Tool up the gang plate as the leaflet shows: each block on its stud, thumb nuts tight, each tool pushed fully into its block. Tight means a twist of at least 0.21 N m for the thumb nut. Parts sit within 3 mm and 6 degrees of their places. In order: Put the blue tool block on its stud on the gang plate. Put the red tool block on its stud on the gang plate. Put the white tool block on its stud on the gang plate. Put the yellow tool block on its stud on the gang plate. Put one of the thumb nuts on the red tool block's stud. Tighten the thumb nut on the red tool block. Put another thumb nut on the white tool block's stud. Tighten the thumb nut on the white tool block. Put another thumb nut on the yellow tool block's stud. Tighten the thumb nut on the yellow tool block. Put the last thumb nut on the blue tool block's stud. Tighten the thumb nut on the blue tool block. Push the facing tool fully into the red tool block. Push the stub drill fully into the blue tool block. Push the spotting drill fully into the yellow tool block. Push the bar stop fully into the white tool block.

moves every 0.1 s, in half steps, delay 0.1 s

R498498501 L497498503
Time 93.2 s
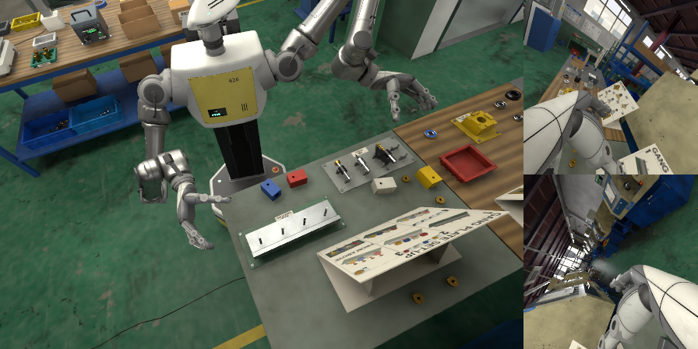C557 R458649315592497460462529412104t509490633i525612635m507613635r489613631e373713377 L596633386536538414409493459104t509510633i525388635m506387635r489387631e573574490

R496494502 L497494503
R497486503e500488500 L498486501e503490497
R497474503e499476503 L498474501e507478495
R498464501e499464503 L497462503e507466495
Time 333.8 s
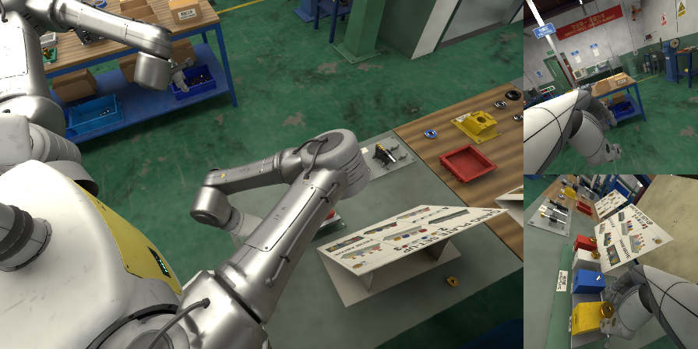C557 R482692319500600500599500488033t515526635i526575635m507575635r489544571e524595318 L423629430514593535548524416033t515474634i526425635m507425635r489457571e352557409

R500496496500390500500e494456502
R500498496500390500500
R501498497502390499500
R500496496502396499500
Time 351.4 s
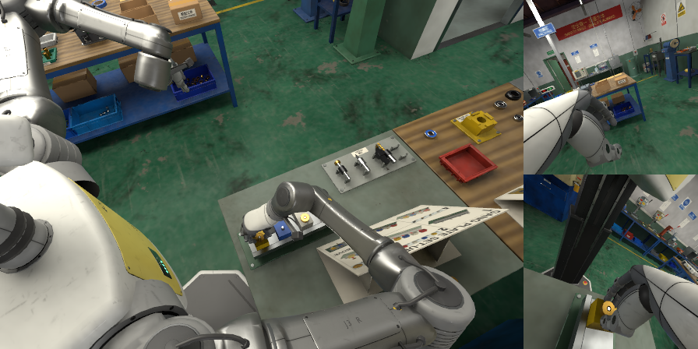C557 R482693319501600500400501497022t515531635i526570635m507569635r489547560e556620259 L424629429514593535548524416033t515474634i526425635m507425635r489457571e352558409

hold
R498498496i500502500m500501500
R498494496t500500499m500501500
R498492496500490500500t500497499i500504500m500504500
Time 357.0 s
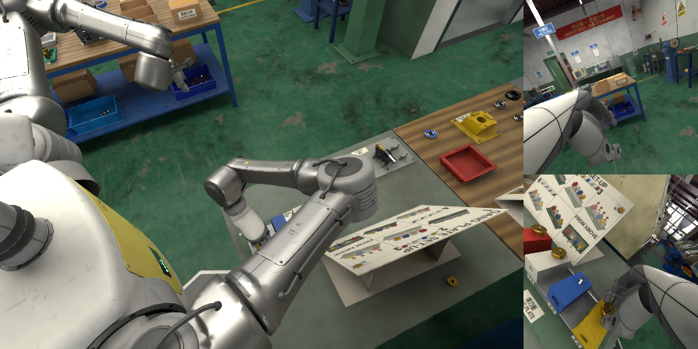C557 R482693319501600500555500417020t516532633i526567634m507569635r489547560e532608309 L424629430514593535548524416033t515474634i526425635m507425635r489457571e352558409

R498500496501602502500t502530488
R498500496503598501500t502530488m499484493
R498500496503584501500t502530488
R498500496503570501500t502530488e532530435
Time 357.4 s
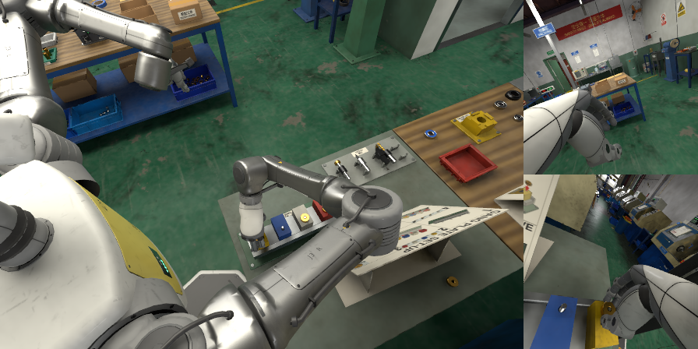C557 R482693319501600499484500401020t516532633i526567634m507569635r489547560e541615296 L424629430514593535548524416033t515474634i526425635m507425635r489457571e352558409

R497500497503564501500t501527490i498489496m500486494
R497498497503562501500t501524492i498490497m500488495
R497498497503562501500t501527490i498489496m499486494
R499500498503562501500t502531488i497488496m498484493
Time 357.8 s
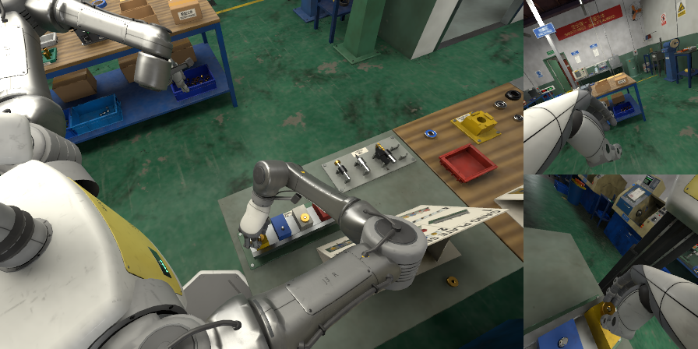C557 R482693319501600499439500421020t516532634i526567634m508569635r489547560e548620283 L424629429514593535548524416033t515474634i526425635m507425635r489457571e352557409

R497500499503564501500t502531487
R497498499503560501500t502531488
R497498499503538501500t502531488
Rt502530488
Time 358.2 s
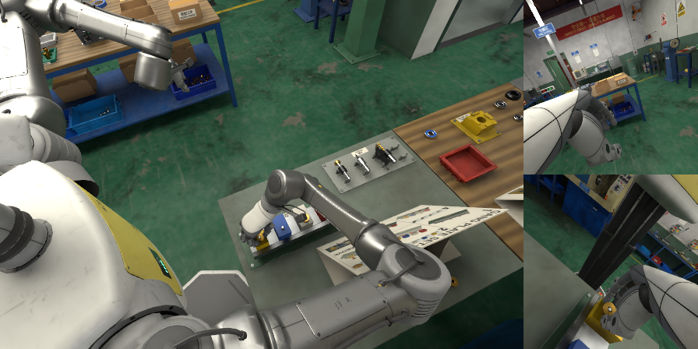C557 R482693319501600500410501456019t516532633i526566634m506569635r489547560e552622270 L424629429514593535548524416033t515474634i526425635m507425635r489457571e352557409

Rt502531488
Rt502531488
R496498502501502502500t502531488
R496498502501514502500t502531488
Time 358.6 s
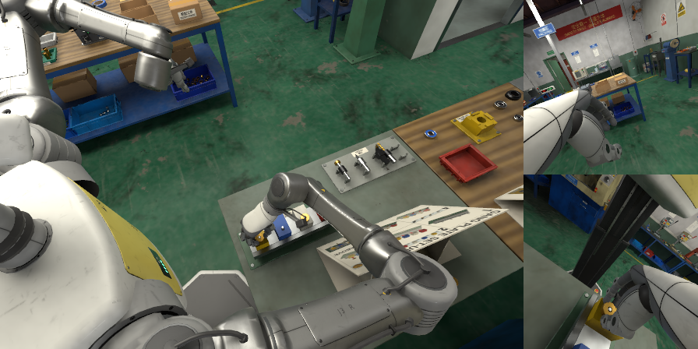C557 R482693319501600500408500461019t516532634i526566634m506569635r489547560e553622268 L424629429514593535548524416033t515474634i526425635m507425635r489457571e352557409

R496498502502528499500t501531488
R496498502502536499500t501530488
R496498502503536501500t501531488
R496498502503536501500t501531487
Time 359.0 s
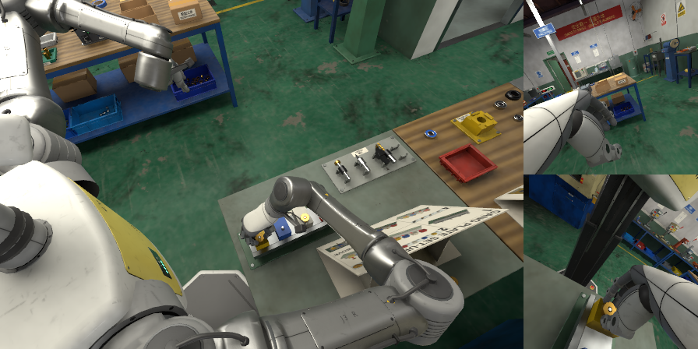C557 R482693319500600499402500479020t516532634i527566634m506569635r489547560e554623262 L424629429514593535548524416033t515474634i526425635m507425635r489457571e352557409

R496498502502534499500t501531487
R496498502502524499500t501531488
Rt501530488
R497498508t501529488m501483492
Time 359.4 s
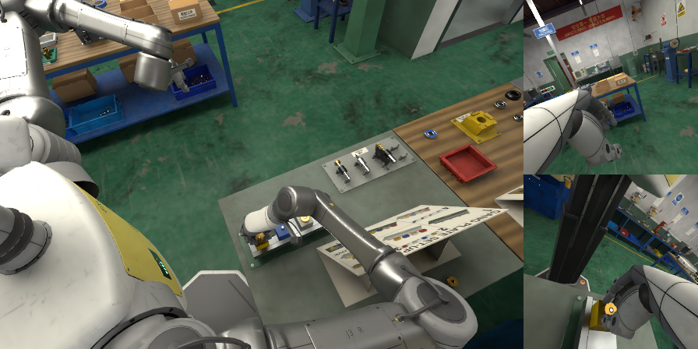C557 R482693318500600499400500498018t516533633i526564634m505570635r489547560e555622257 L424629429514593535548525416033t515474634i526425635m507425635r489457571e352557409

Rt501529488
R498498501500500500500t501529488
Rt500529488
Rt500529488
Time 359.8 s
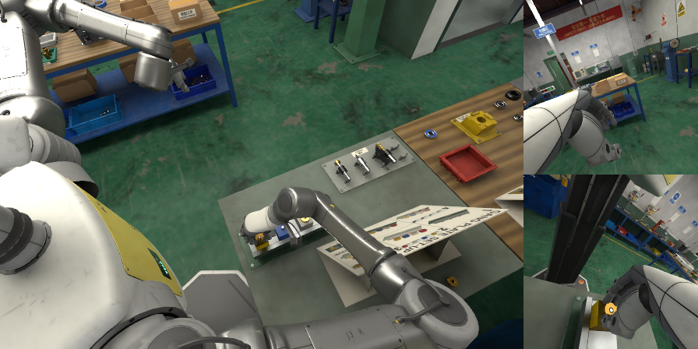C557 R482693318500600499400500499018t516533633i526564634m507570635r489547560e556623257 L424629429514593535548524416033t515474634i526425635m507425635r489457571e352557409

Rt500529488
R499498498500500500500t500529488
Rt500529488
Rt500528488
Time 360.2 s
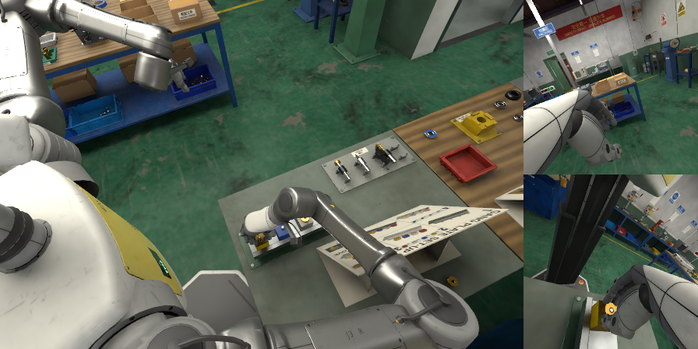C557 R482693318499600498400499500018t516534633i526564634m507571635r489547560e556623256 L424629429514593535548524416033t515474634i526425635m507425635r489457571e352557409

Rt500528489m499481492
R499498498500500500500t500528489
Rt500528489
Rt500528489
Rt500528489
Rt500528489
R498498501502500499500t499516495i499495498m499489496
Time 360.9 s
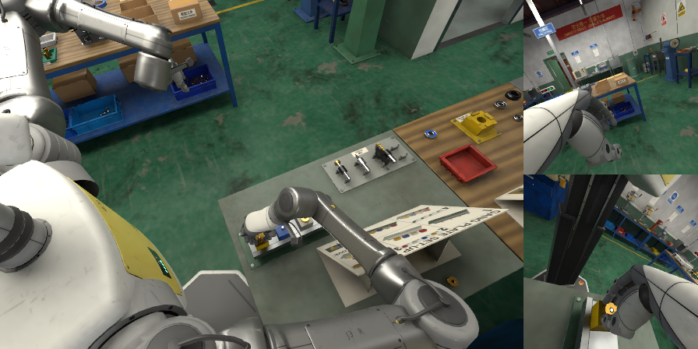C557 R482693318499600498400499500018t516534633i526564634m507571635r489547560e556623256 L423629429514593535548524416033t515474634i526425635m507425635r489457571e352557409

R498498505504498498500t500502500i500499500m500499500
R497498508504498498500t500499500i500501500m500501500
R497498508504498498500
Ri499501500m500501500
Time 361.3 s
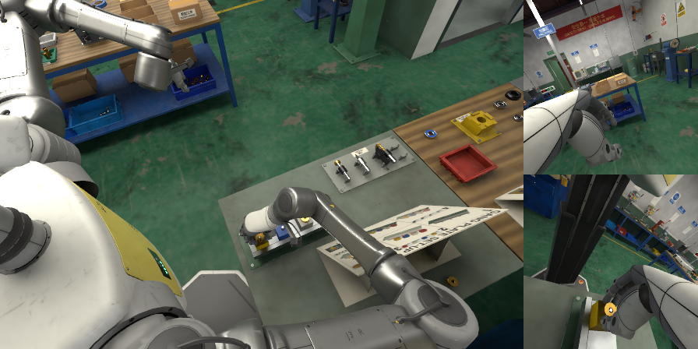C557 R482693318500600500400500499023t515530634i527567635m507572635r489547560e555623257 L424629429514593535548524416033t515474634i526425635m507425635r489457571e352557409

Rt500501499m500501500
Rt500498499i499502499m500505500
Ri499502499m500503500
hold
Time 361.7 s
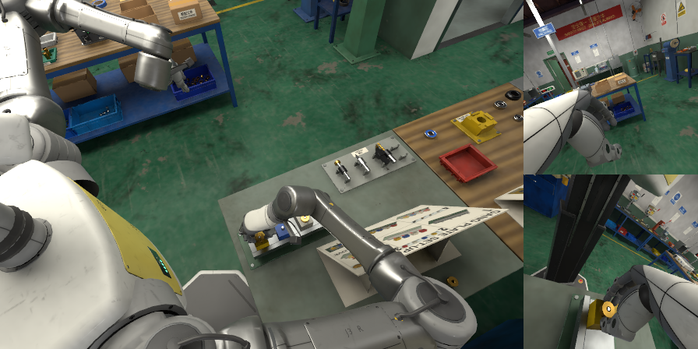C557 R482693319500600500400500498028t515528633i526570634m507575635r489547560e555623257 L423630430514593535548524416033t515474634i526425635m507425635r489457571e352557409

hold
R500494496
R500484496t499498501i500504501r500497511
R501470497t500503500i500502501m500498499r500497510
R504454498t500506500i500500501m500497499r500499506
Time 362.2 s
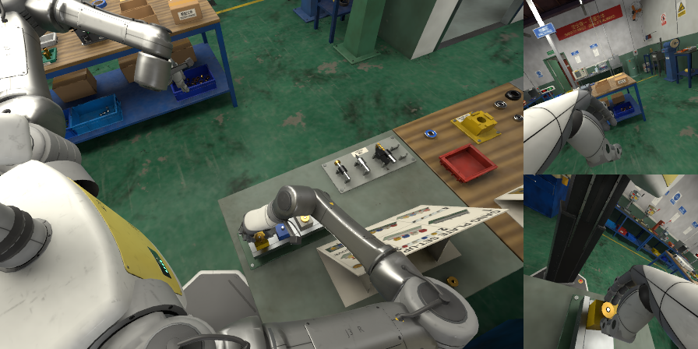C557 R482692319500600501400500499030t515527633i525571634m507575635r489546563e556622257 L423629430514593535548524416033t515474634i526425635m507425635r489457571e352557409

R510436498500498500500t500503500i500500501m500499500r500500501
R516418498500494500500t499497501i500504501m500503501r500500501
R523406499500492500500t499492501i500506500m500505501r500499502
R530400499498490501500
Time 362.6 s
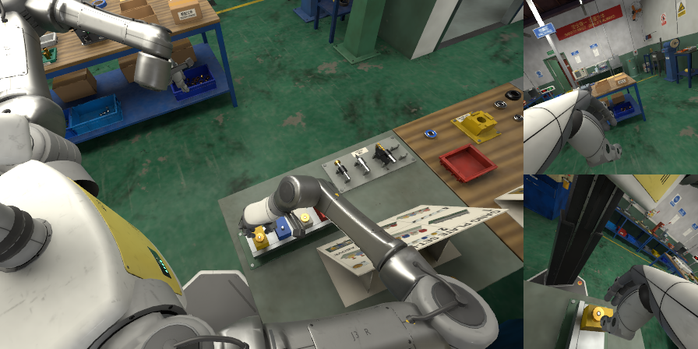C557 R484679319500600501400500497028t515530633i525574636m507574635r489544570e558614257 L423629430514593535548524416033t515474634i526425635m507425635r489457571e352557409

R538404498499482498500m500503500
R546414492498472496500i500501500
R556430488500458496500t500499500
R564446487500448494500
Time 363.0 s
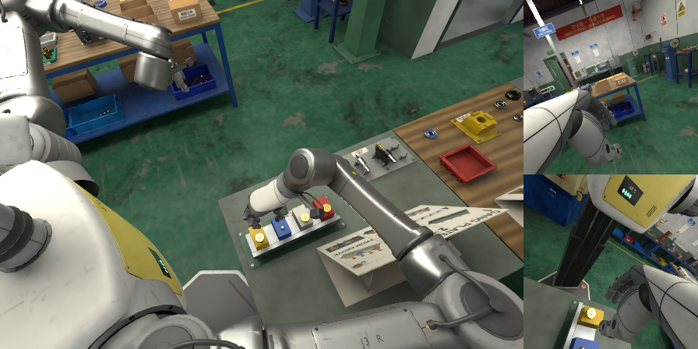C557 R492659319501600501401501483039t514523634i525578635m507579635r489543571e560602256 L423629429514593535548524416033t515474634i526425635m507425635r489457571e352557409

R569456483499440492500
R572460481501436491500
R574462481501434491500
R573462479500434489500
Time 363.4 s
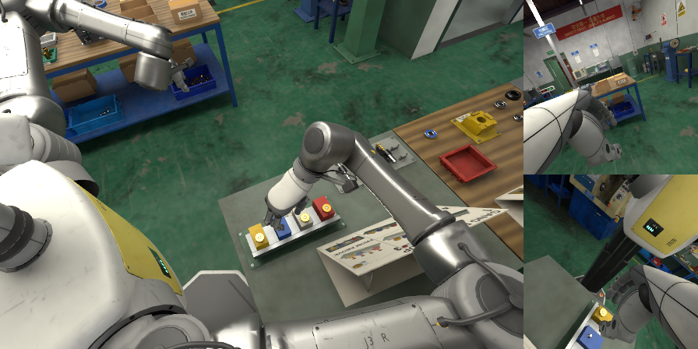C557 R506649316505600504417506445040t514523634i525578635m507579635r489543571e561594257 L424629430514593535548524416033t515474634i526425635m507425635r489457571e352557409

R573462479500434489500e496444510
R576464480500434489500e494416502
R577468477498434490500e491404495
R582472473498434490500e488402486
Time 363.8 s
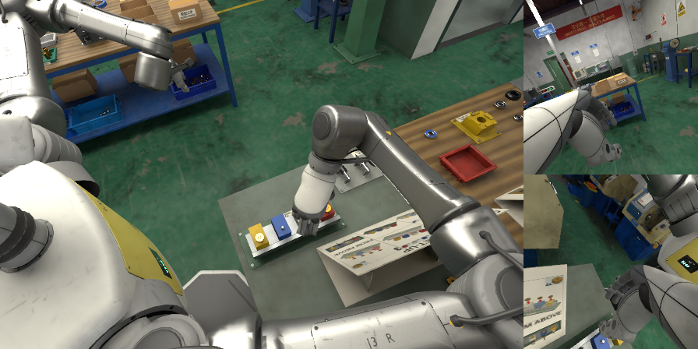C557 R522641312508599508453511413040t514523634i525578635m507579635r489543571e561581257 L424629429514593535548524416033t515474634i526425635m507425635r489457571e352558409

R587480471494434490500e485410485
R592486467492434490500e483420479
R595492463492436490500e489446468
R599494462492436490500e495472457
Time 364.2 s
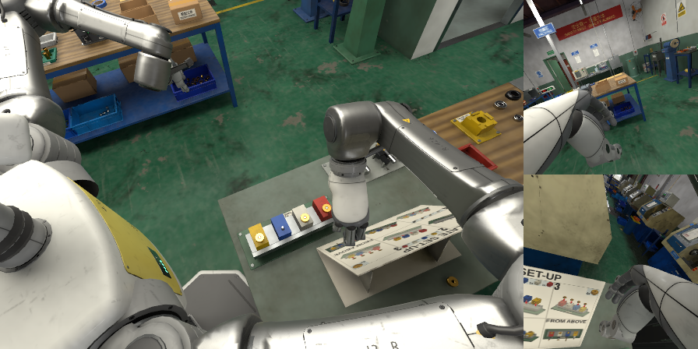C557 R540637306509599509499510400040t514523634i525578635m507579635r489543571e558562252 L423629429514593535548524416033t515474634i526425635m507425635r489457571e352557409

R599496462490434491500e497482451
R598498460490434491500
R596498461489434489500
R597496463491436489500
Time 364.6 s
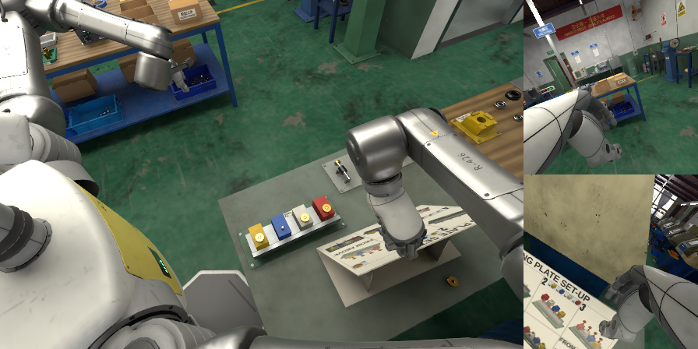C557 R561636299509599508546503411040t514523634i525578635m507579635r489543571e557557240 L424629429514593535548524416033t515474634i526425635m507425635r489457571e352557409

R597500463492436490500
R596506461490436491500
R596518461491436493500
R597530463491436495500
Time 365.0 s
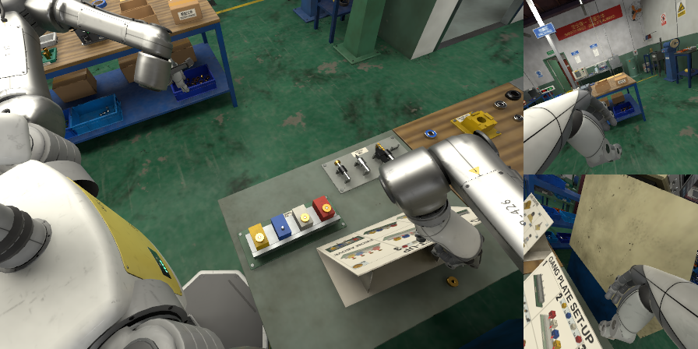C557 R581637291511599506581495441040t514523634i525578635m507579635r489543571e555557223 L423629429514593535548524416033t515474634i526425635m507425635r489457571e352557409

R595542463492438497500
R595552463493438499500e488518449
R593558464494438500500
R590558466494440500500
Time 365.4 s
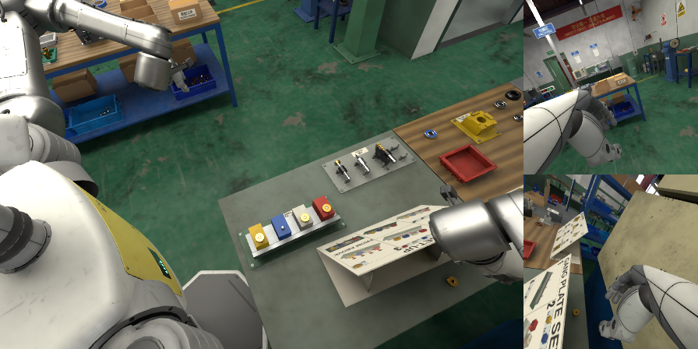C557 R601646284509600504598492484040t514523634i525578635m507579635r489543571e552560209 L424629429514593535548524416033t515474634i526425635m507425635r489457571e352557409

R582566469496446500500
R571576478496452502500
R556588490499460503500
R544598497499466503500
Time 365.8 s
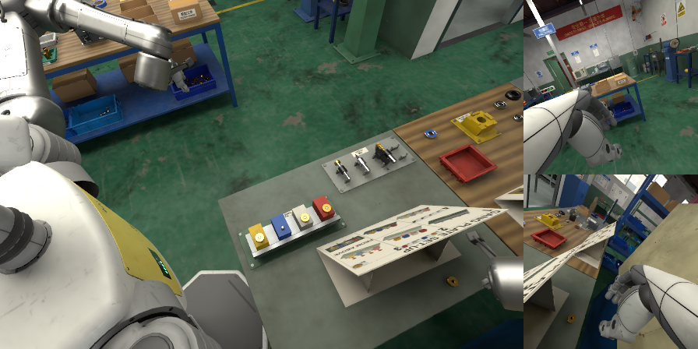C557 R618660279505600501597495524040t514523634i525578635m507579635r489543571e553567207 L424629429514593535548524416033t515474634i526425635m507425635r489457571e352557409

R534606503499472503500
R525606509499476503500
R519604514501480502500
R514598518502486499500
